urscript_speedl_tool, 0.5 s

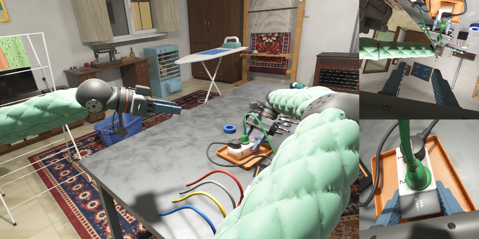R 229 471 768, -60 71 -37, -52 -1 85, 55. L -37 227 597, 90 33 27, -32 8 95, 45. Camera 498, -4 40 91, 100 9 0

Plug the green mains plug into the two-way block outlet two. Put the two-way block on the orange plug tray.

speedl(in_tool([0.000, 0.008, 0.009, 0.00, 0.00, 0.00]), a=5) # right
rq_move(151) # right
speedl(in_tool([0.000, -0.001, 0.001, 0.00, 0.00, 0.00]), a=5) # left
rq_move(151) # left
